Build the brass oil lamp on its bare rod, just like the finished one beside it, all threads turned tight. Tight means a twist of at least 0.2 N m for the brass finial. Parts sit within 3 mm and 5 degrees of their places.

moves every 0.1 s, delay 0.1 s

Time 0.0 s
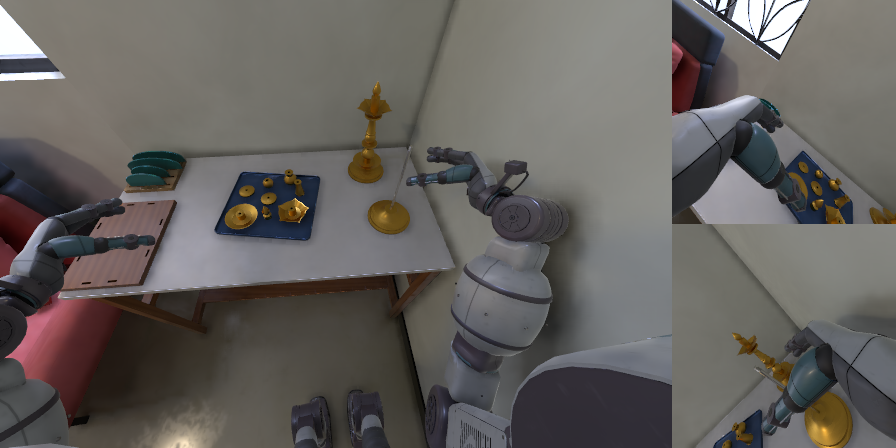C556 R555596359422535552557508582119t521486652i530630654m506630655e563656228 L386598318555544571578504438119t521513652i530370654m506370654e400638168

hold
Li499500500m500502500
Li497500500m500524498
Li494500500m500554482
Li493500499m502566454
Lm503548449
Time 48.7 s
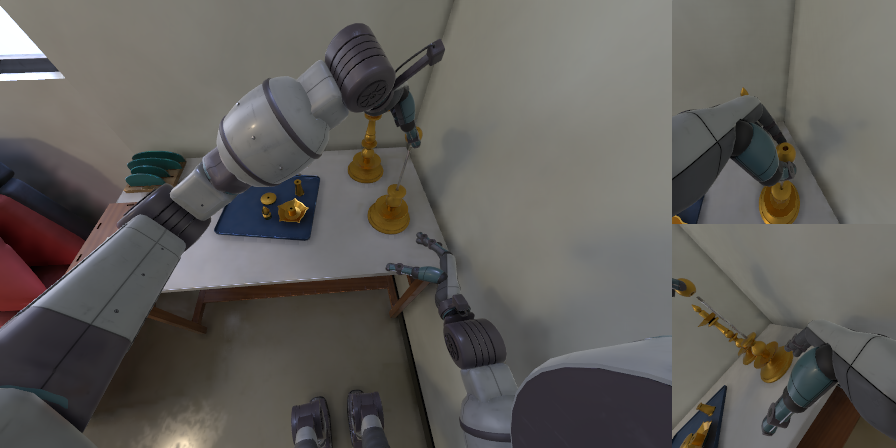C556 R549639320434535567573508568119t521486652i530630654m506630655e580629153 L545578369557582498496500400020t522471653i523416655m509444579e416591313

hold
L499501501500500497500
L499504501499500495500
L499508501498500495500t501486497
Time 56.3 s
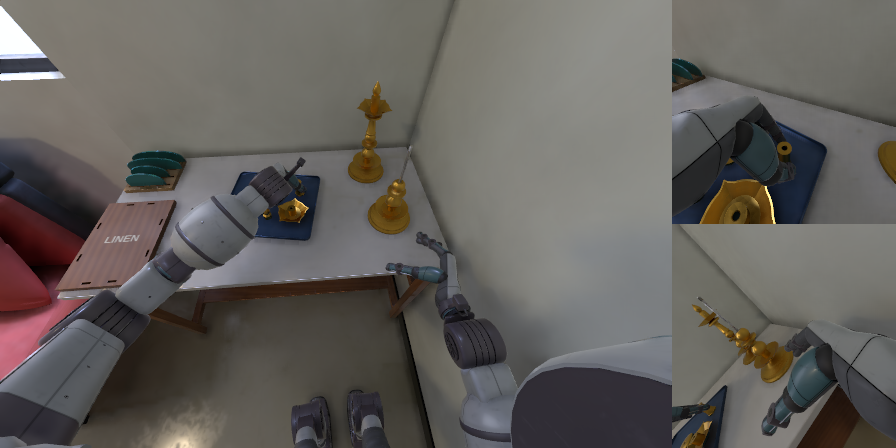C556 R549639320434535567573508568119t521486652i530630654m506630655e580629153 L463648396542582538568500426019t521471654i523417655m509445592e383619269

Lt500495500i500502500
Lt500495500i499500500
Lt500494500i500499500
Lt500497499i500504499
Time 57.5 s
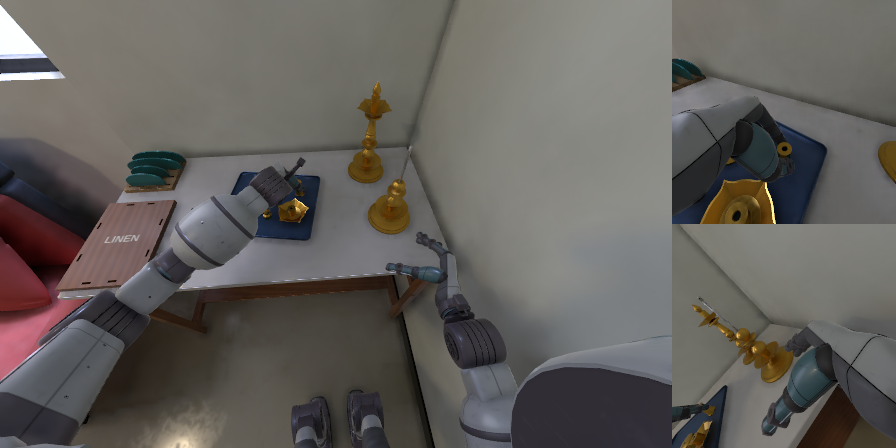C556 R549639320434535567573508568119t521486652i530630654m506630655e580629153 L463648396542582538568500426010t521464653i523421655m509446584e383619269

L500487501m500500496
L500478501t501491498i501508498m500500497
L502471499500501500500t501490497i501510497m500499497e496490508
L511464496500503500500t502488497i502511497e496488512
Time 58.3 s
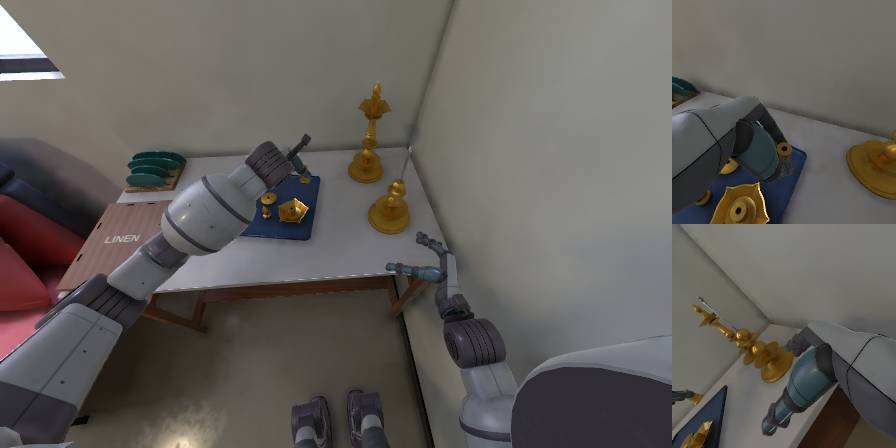C556 R549639321434535567573508568119t521486652i530630654m506630655e580629153 L475625392546582534559500419010t521464653i523422655m509445579e384613278

L540462487499512500500e511489522
L540462487500512500500e512488523
L540462487500512500500e514487523
L541462487500512500500e516487524
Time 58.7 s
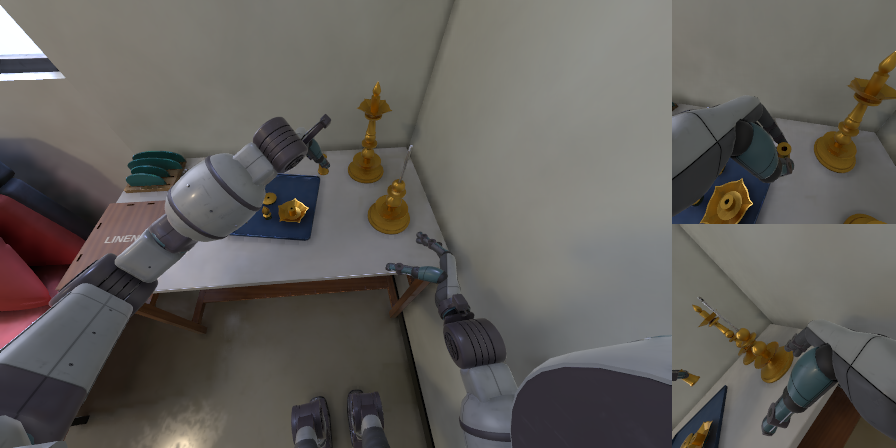C556 R549639320434535567573508568119t521486652i530630654m506630655e580629153 L490611387550583526546500411010t521463653i524422655m509445579e387609284

L541461488500511499500e517485525
L541462487500511499500
L540462487499512500500
L540462487500512500500
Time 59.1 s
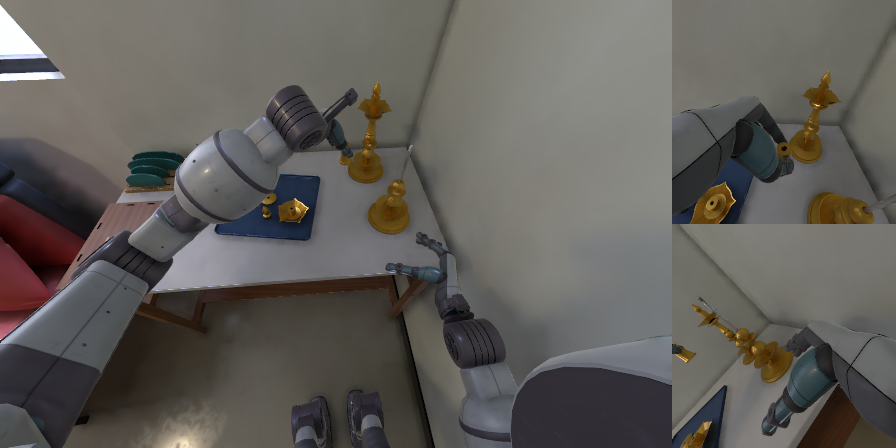C556 R549639320434535567573508568119t521486652i530630654m506630655e580629153 L509594380554583517530500404010t521463653i524422655m509445579e397602297

L541463487500512500500e524482526
L543465486500512500500e525481525
L545467486500513500500t503488497e527481525
L546471486500513499500e529483522
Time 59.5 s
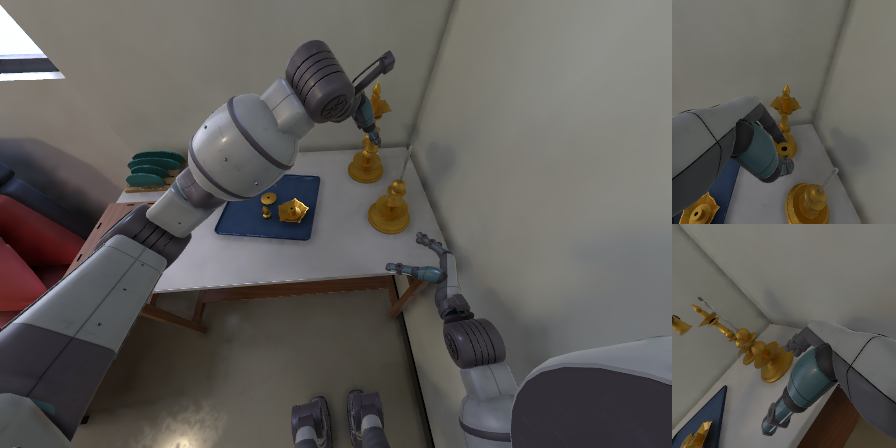C556 R549639321434535567573508568119t521486652i530630654m506630655e580629153 L525581375555583509515500401010t521463653i524422655m509445579e405597305

L545476486499513499500
L538480488500511500500
L529487491500508500500
L515493495500504499500
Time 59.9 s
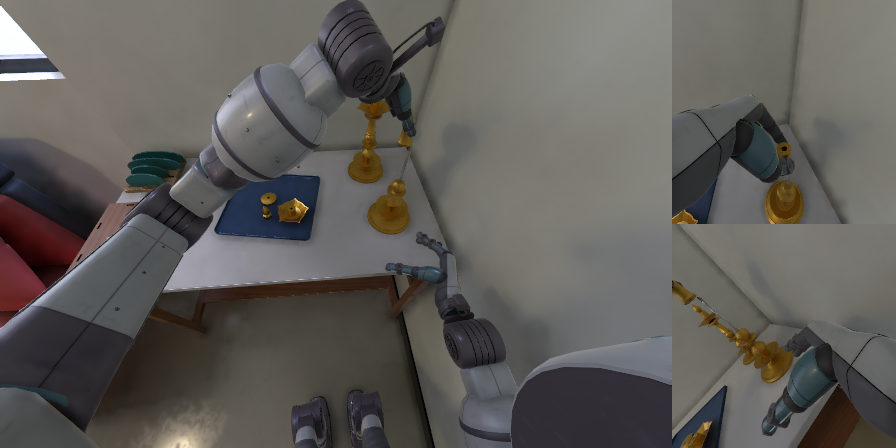C556 R549639320434535567573508568119t521486652i530630654m506630655e580629153 L542572369556583499498500400010t522463653i524422655m509445579e417590313

L505496498500502499500
hold
hold
L500503500
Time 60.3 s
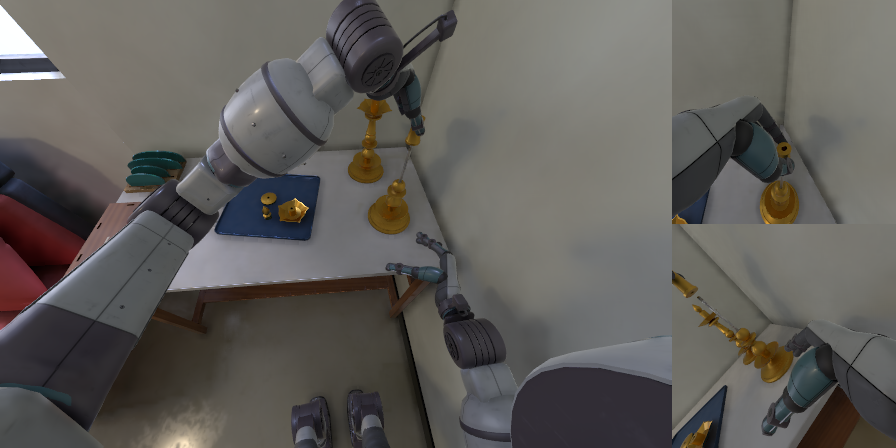C556 R549639320434535567573508568119t521486652i530630654m506630655e580629153 L545571369556583497495500400010t522463653i524422655m509445579e420590315

L500507500
L500509501
L500509501
L500509500
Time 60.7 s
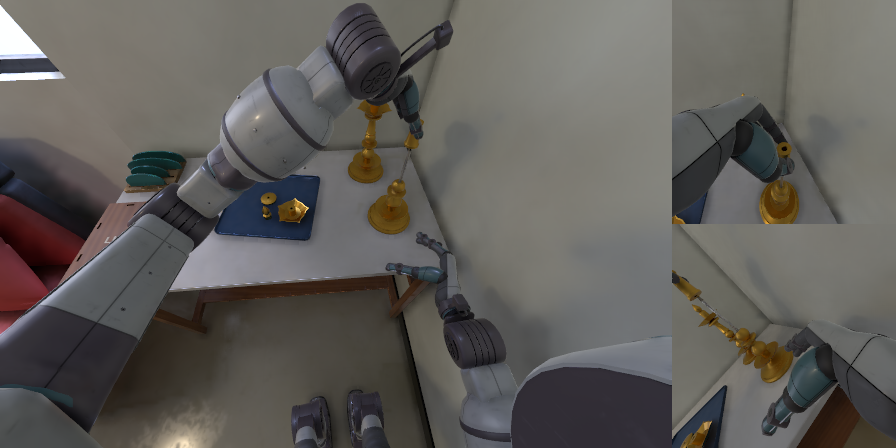C556 R549639320434535567573508568119t521486652i530630654m506630655e580629153 L545574369556582497495500400010t522463653i524422655m509445579e419592314

L501508500
L501504500
hold
hold
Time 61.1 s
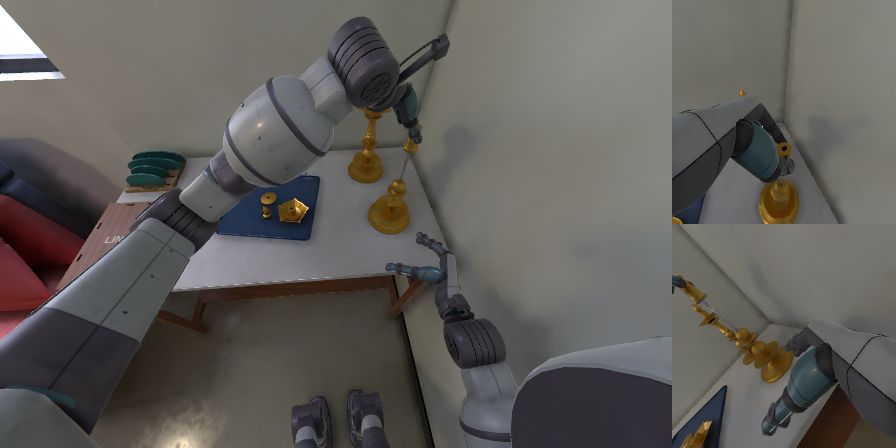C556 R549639320434535567573508568119t521486652i530630654m506630655e580629153 L545577369556582497495500400010t522463653i524422655m509445579e419593313

hold
L499510500
L499521500e494510493
L500534500e493517488
L500539500e493520485
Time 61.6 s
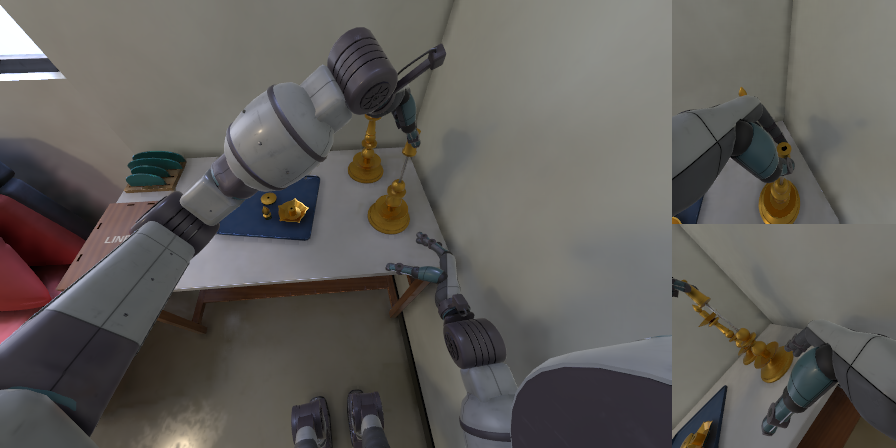C556 R549639320434535567573508568119t521486652i530630654m506630655e580629153 L545581369556583497495500400010t522463653i524422655m509445579e418595311

L500544500e493522483
L499542500e494521484
L499533500e496517487
L499524501e497512490
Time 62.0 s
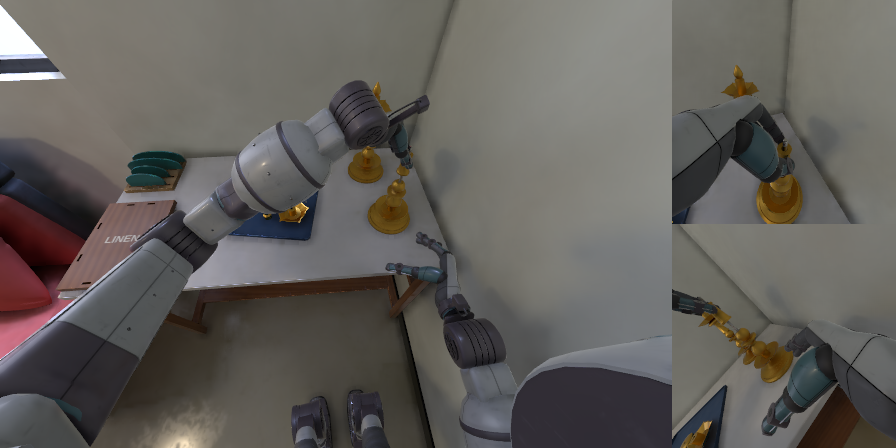C556 R549639320434535567573508568119t521486652i530630654m506630655e580629153 L545598369556583497495500400010t522464653i524422655m509445579e416604305

L500516500e498508493
L500512500e498505495
L500507500
hold
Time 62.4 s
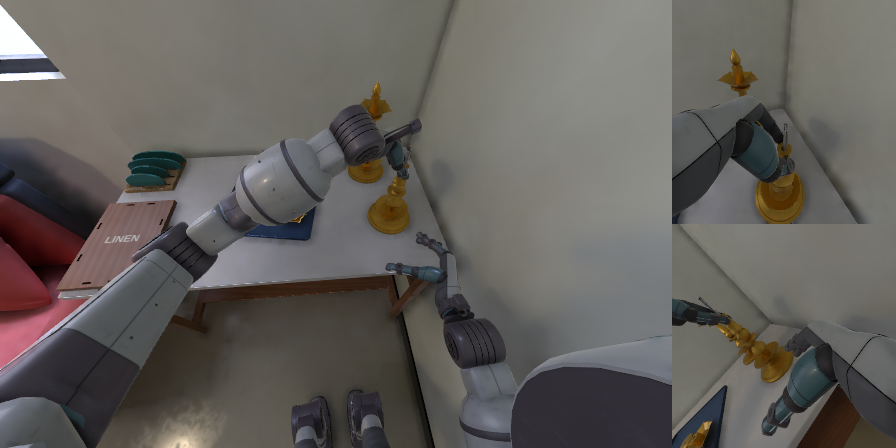C556 R549639321434535567573508568119t521486652i530630654m506630655e580629153 L545606369557582498495500400010t522464653i524423655m509445579e415607302

hold
hold
L500503500t502487497
Lt501493499i499503499
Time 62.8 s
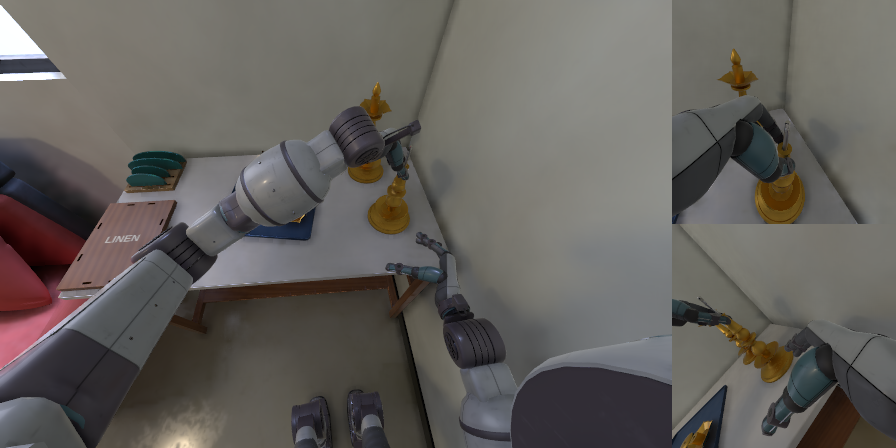C556 R549640321434535567573508568119t521486652i530630654m506630655e580629153 L545606369557582498495500400010t523464653i524423655m509445579e415608302

Lt500510503i498483503m500501504
Lt499530503i498471503m500503506
Lt498542500i498459499m500501508
L500500500t499538496i500467496m500500508
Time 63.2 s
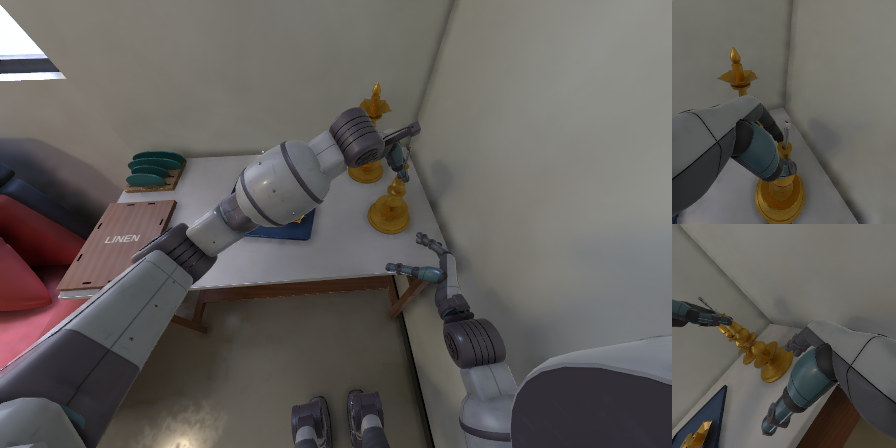C556 R549639320434535567573508568119t521486652i530630654m506630655e580629153 L545607369556583498495500400028t523474656i522407658m509446583e415608302

Lt499524495i500477495m500499508
hold
Lt500504499
hold
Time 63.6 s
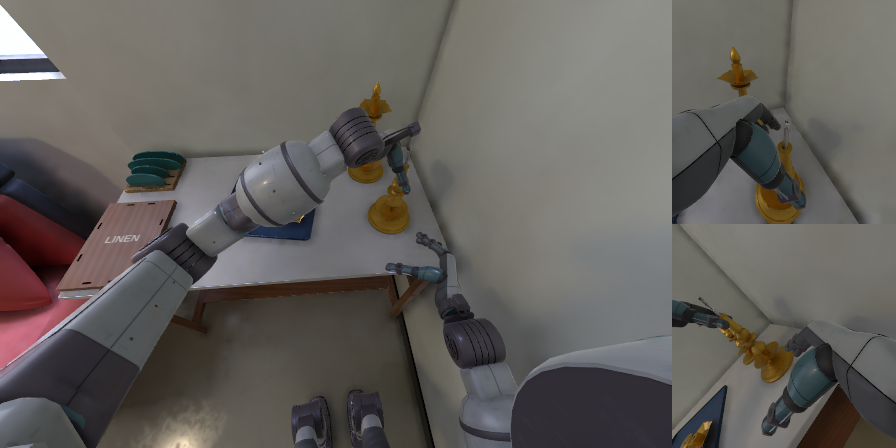C556 R549639321434535567573508568119t521486652i530630654m506630655e580629153 L545607369556583497495500400083t522513652i521372653m509446592e415608302

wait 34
L499499500i500503501
L495491500t500497501i500510502
L490483501t500493502i500513502
L485476501t500490501i500513501
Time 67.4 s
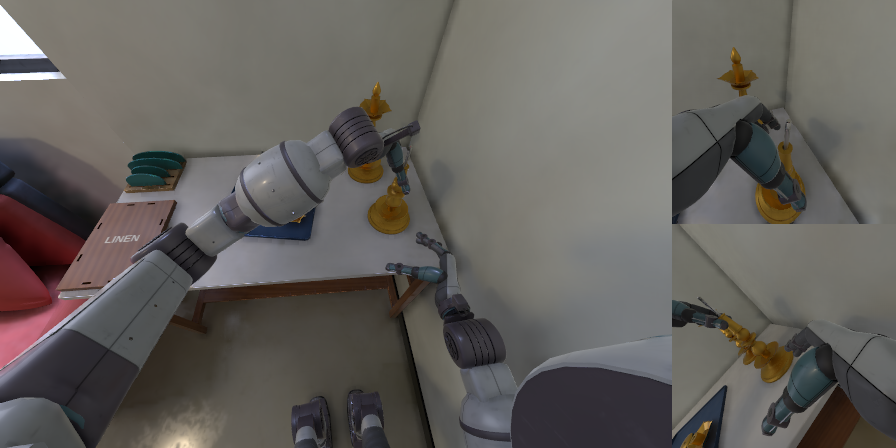C556 R549639320434535567573508568119t521486652i530630654m506630655e580629153 L544605369556583497495500400080t522512652i521378655m509446593e413606302

L480474501t500489501i500511500
L472476504t500490500i500510500e478486502
L463482507t500491500i500510496e470487497
L455498511499500500500t500491499i501510490e465494488
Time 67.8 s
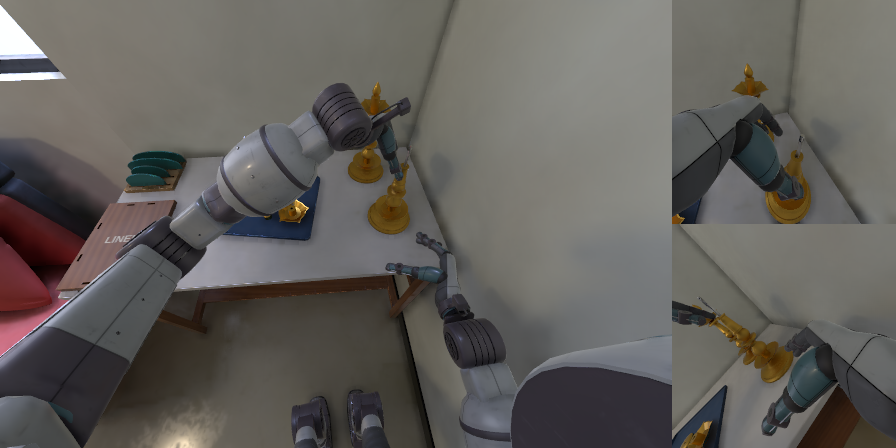C556 R549639320434535567573508568119t521486652i530630654m506630655e580629153 L536596370556582498495500400061t522500654i522391655m509446593e408603303

L451513514t499491499i500505494e463501480
L451522515498500499500t500492496i501504492e464504476
L451524515t501491490e465503475
L452522515t500495494
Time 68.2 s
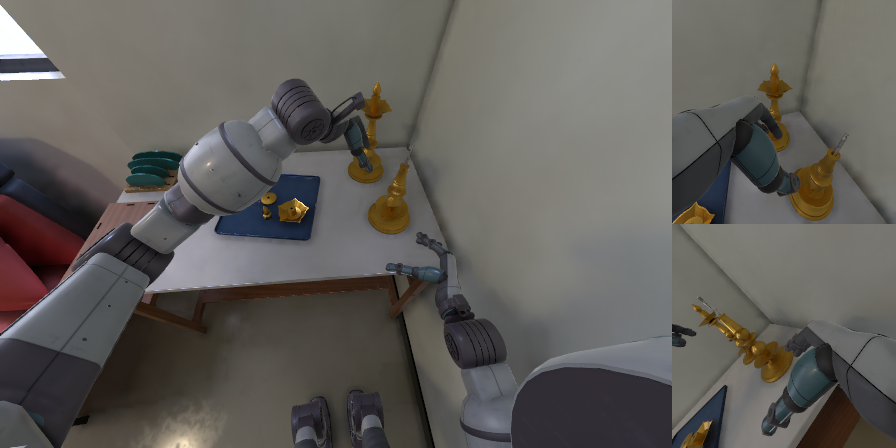C556 R549639320434535567573508568119t521486652i530630654m506630655e581629153 L517599375557582497495499400044t522488652i522401646m509446593e394602296

L452523515499500500500t500497494
L452522515t500498498i500501500
L451523516499500499500t500495498i500504499m500500498
L451524515t500499498i500501500m499500500
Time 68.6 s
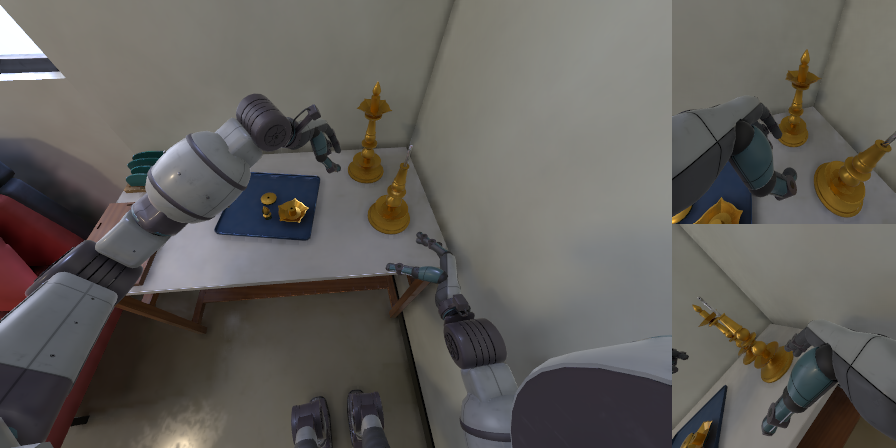C556 R549639320434535567573508568119t521486652i530630654m506630655e581629153 L497607381557582496495498400037t522482644i523403643m509446593e381602287

L451523515499500500500t500500497i500498500e476495481
L451523514499500500500m500500501e478493483
L452523514e481495483
L452524512499499499500e484497482
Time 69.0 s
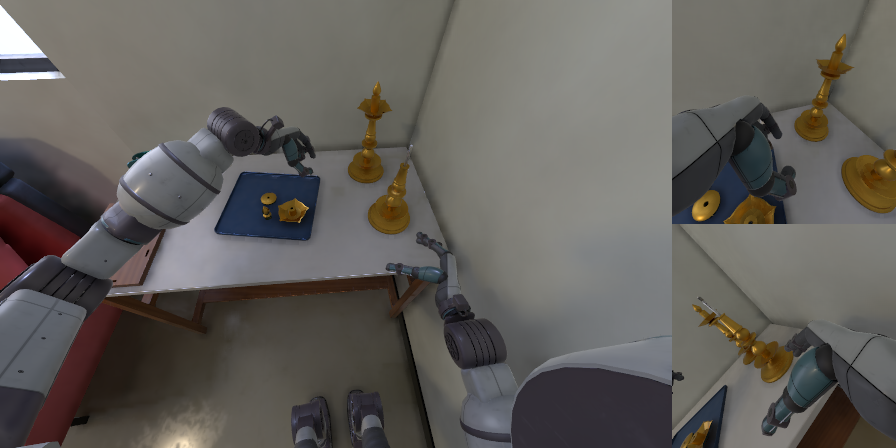C556 R549639320434535567573508568119t521486652i530630654m506630655e581629153 L477617387557582494495496400035t522480641i523403642m508446593e372600278

L452525510
L452527507499500500500
L453529504499500500500
L453530502
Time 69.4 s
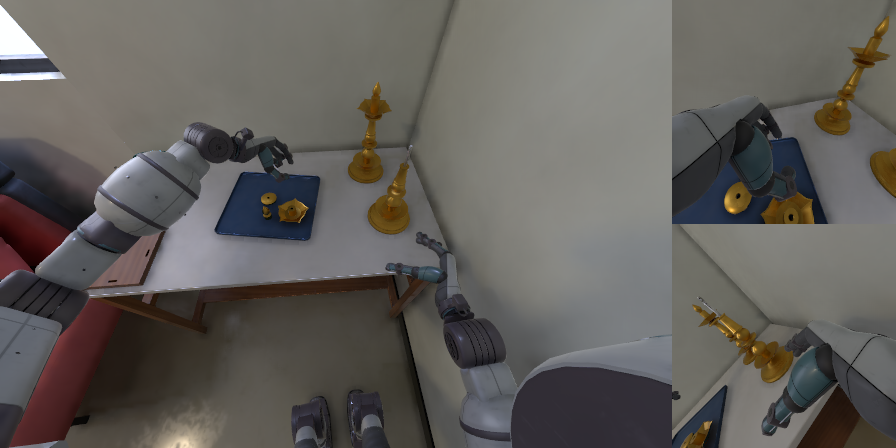C556 R549639321434535567573508568119t521486652i530630654m506630655e581629153 L457628392558581493495495400036t522481641i523403642m509446593e365600271

L454532499499500500500
L455531498499500500500
L459530496
L466526495e491500486
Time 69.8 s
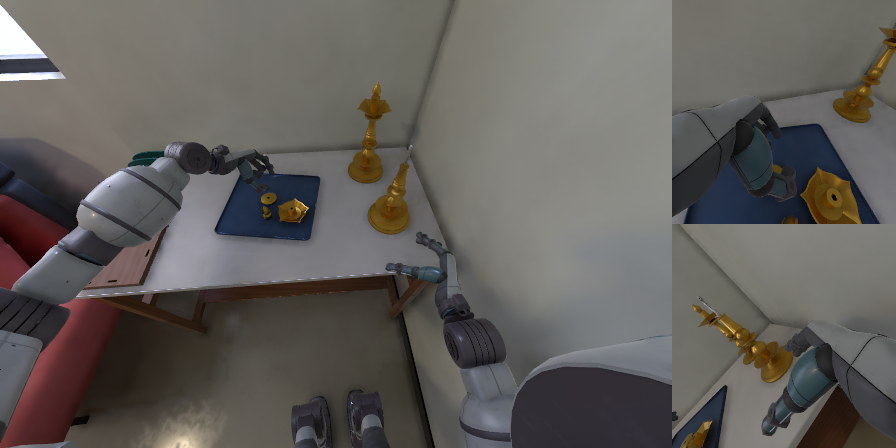C556 R549639321434535567573508568119t521486652i530630654m506630655e581629153 L436642391558581492495494400036t522481641i523403642m509446593e360601262

L476520495
L487510497
L495503499499500500500
hold
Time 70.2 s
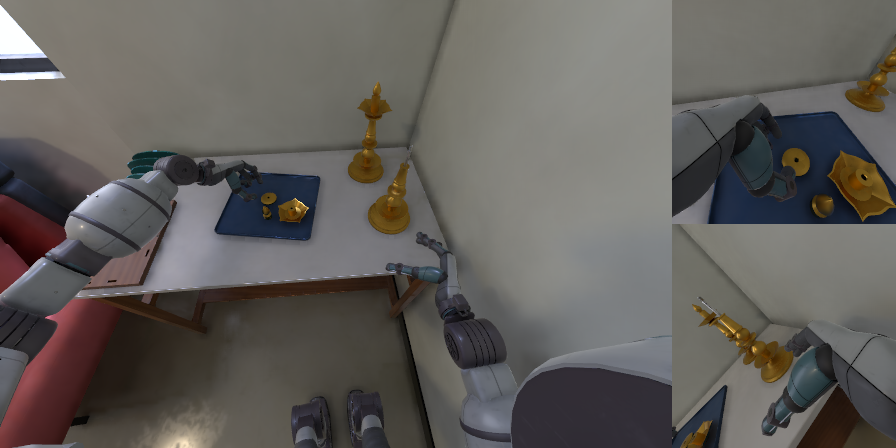C556 R549639320434535567573508568119t521486652i530630654m506630655e581629153 L427648390558581492495494400036t522481641i523403642m509446593e359601259

hold
L509508498
L516515496
L519520496
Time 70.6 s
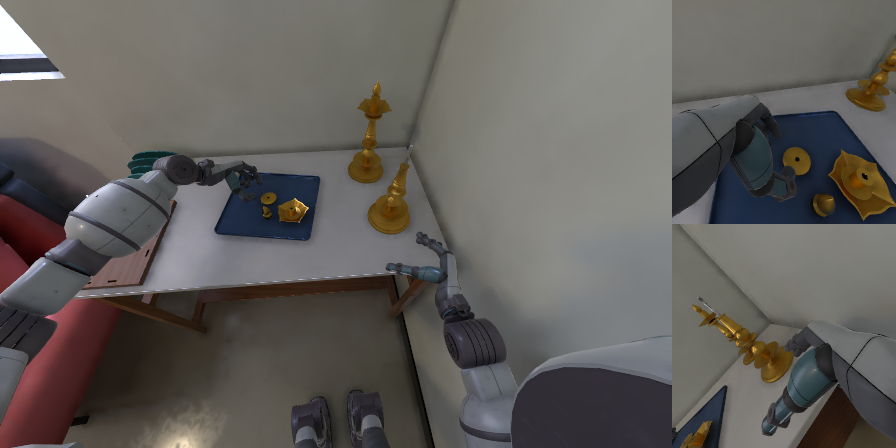C556 R549639320434535567573508568119t521486652i530630654m506630655e580629153 L428649390558581491495493400036t522481641i523403642m509446593e359601260

L515517497
L513516498
L510514499
L505512499
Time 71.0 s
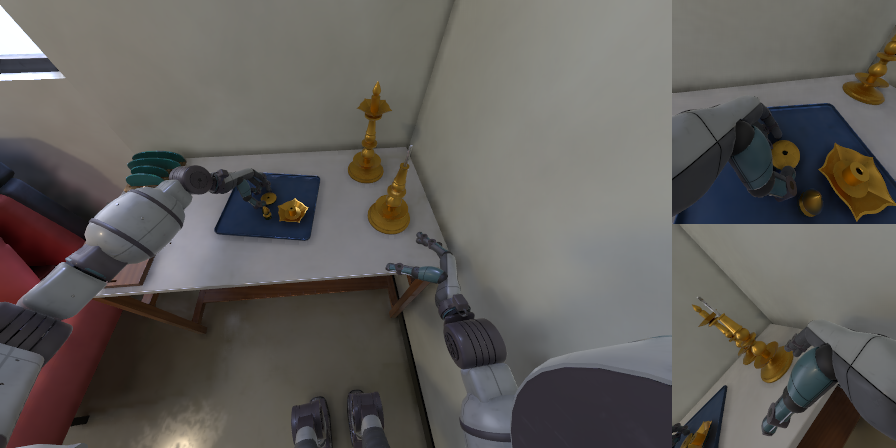C556 R549639320434535567573508568119t521486652i530630654m506630655e580629153 L435657388558581491495493400036t522481641i523403642m509446593e362605260

L502510499
L502510498
L502509498499500500500
Li498498502
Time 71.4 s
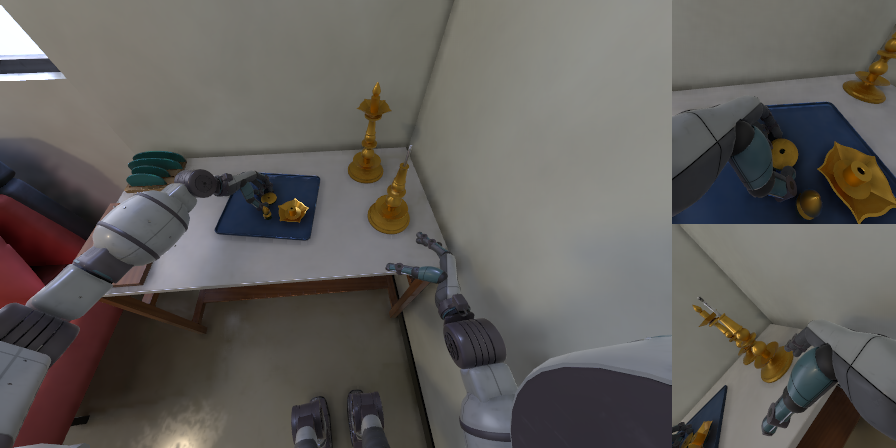C556 R549639321434535567573508568119t521486652i530630654m506630655e580629154 L436659389558581493496494400035t523481641i524404641m509446593e363607260

hold
Lt501498497i499501498
L501507498t502495492i501504494
Lt502495493i501505495
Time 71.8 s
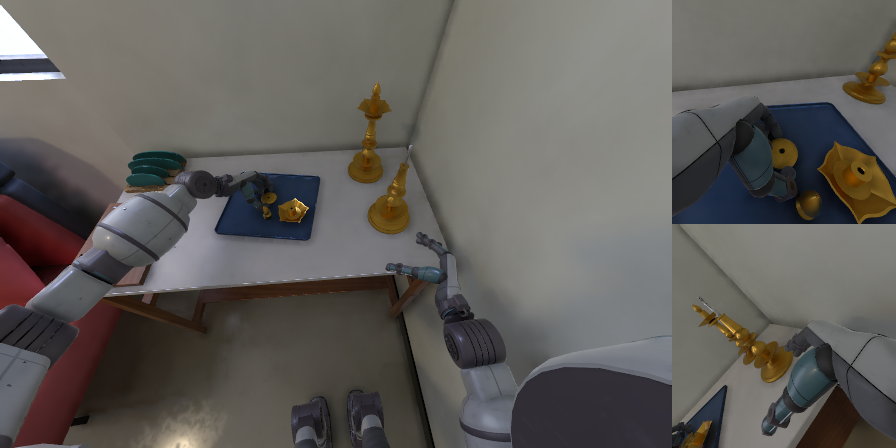C556 R549639321434535567573508568119t521486652i530630654m506630655e580629153 L436659389559581494496495400035t523481640i524404640m509446593e363607259

L500503499t500498501i500502501
Lt498495504i500506502m500500498
L500501499t499491502i501510500m500500496
L500502499t499488499i501512498
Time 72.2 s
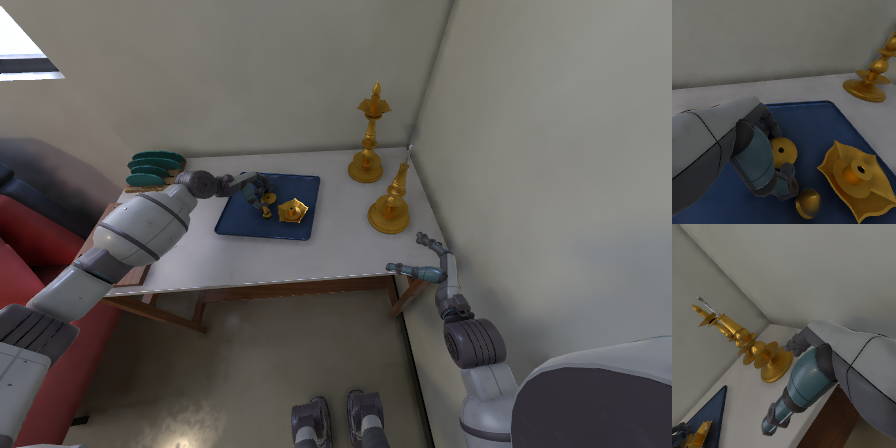C556 R549639320434535567573508568119t521486652i530630654m506630655e580629153 L436659388558581492496494400031t524478637i524406638m509446592e363607259

L501502500t500489497i502512496m500500496
Lm500500496
Lm500500496
L500502499m500500496
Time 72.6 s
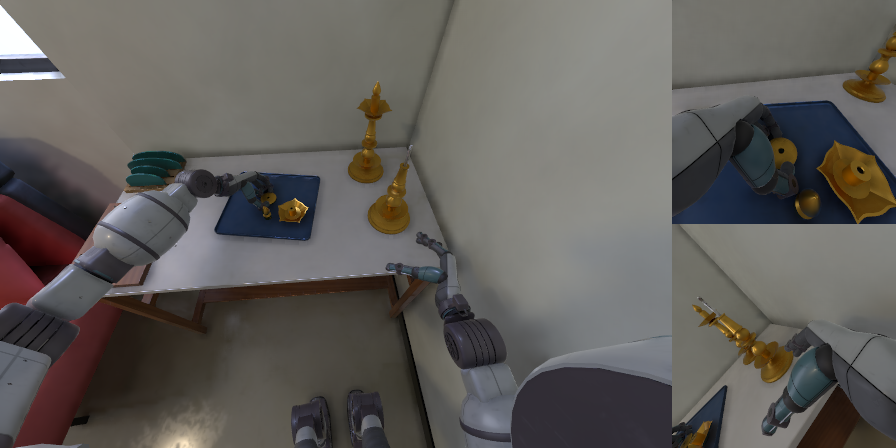C556 R549639320434535567573508568119t521486652i530630654m506630655e580629153 L436659388558581492496493400029t525476638i525408637m509446586e363606260

L500501499
L500496499m500500496
L500489499
L500480500
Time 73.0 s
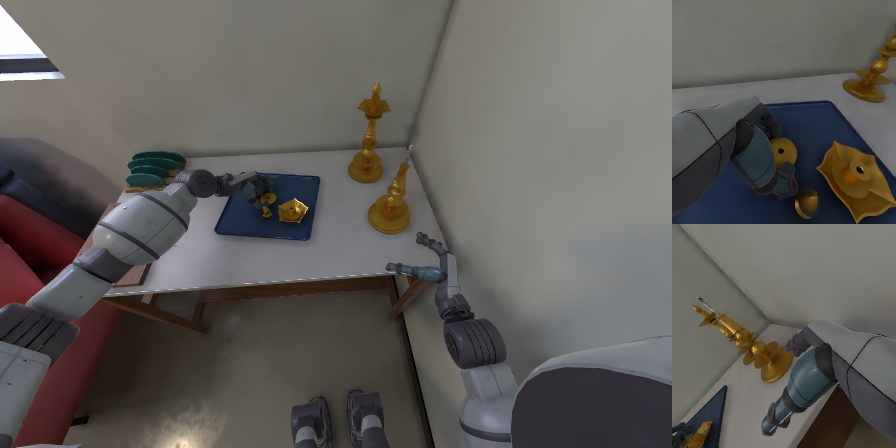C556 R549639320434535567573508568119t521486652i530630654m506630655e580629153 L436659388558581492495493400029t524476638i525408637m509446582e363606260

L501472500t501489496i501509497m500499498e492488502
L511465498
L524462496499500500500
L537462494t502486492i501511495m500499500
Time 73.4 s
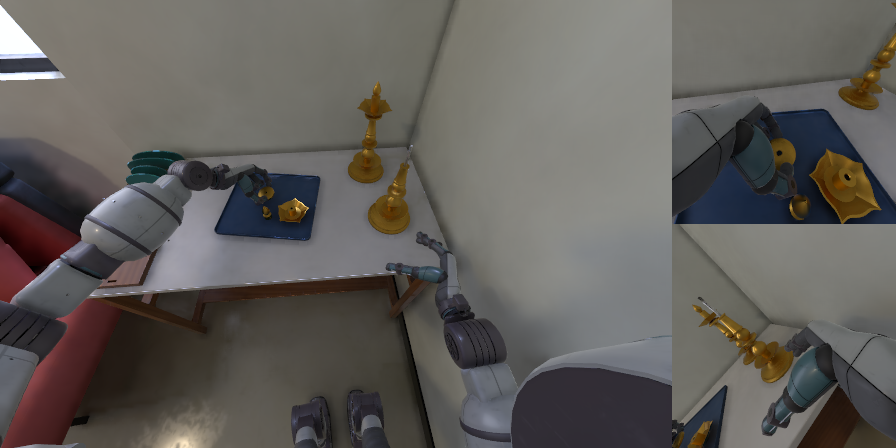C556 R549639320434535567573508568119t521486652i530630654m506630655e581629153 L438649388558581492496493400029t523476638i525410636m509445579e360602260

L543465493499501501500
L546466493499501501500
L546467493498501501500
L546467492e512496522
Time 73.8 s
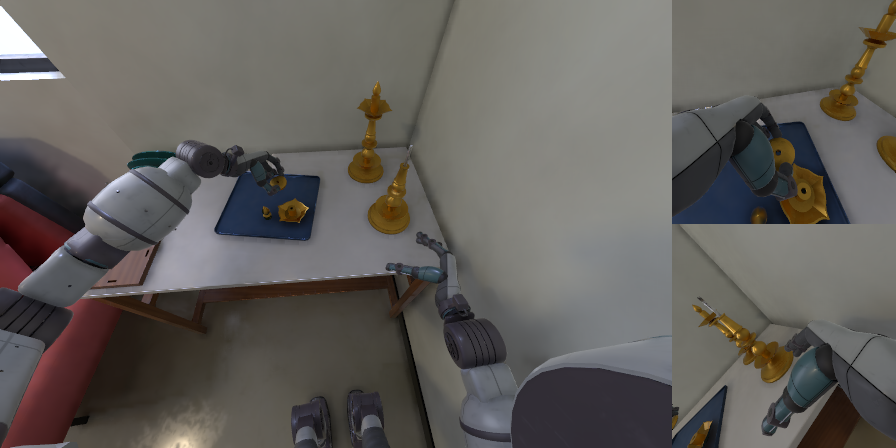C556 R549639320434535567573508568119t521486652i530630654m506630655e580629153 L457632384558581490495492400030t523477636i525409635m509444579e364601268

L545467492499501500500
L545467493499501500500
L546467493
L547467492499501501500
